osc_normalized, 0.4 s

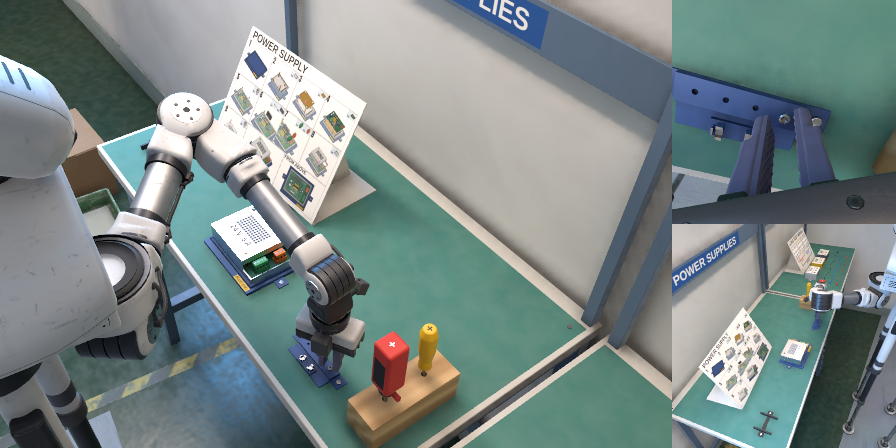R 561 -41 35, 0 0 -100, 59 -81 0, 17. Base. Camera 211 -682 1094, 35 62 -70, 87 -49 0

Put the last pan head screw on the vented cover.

[0.001, 0.000, -0.056, 0.000, 0.000, 0.000, 0.69, 0.000, 0.000, 0.000]
